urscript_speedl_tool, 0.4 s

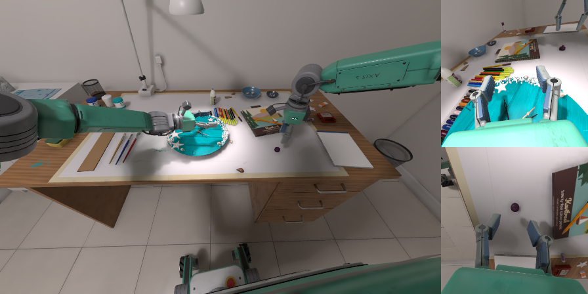R 251 403 425, 0 100 0, 21 0 98, 52. L -42 394 522, 88 23 42, 43 0 -90, 76. Base. Head -10 48. Camera 496, 0 74 67, 100 0 0

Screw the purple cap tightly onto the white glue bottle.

speedl(in_tool([-0.003, 0.001, 0.084, 0.00, 0.00, 0.00]), a=5) # right
rq_move(157) # right
speedl(in_tool([0.000, 0.000, 0.000, 0.00, 0.00, 0.00]), a=5) # left
rq_move(88) # left
set_base([0.000, 0.000, 0.000])
set_head([0.00, 0.00])
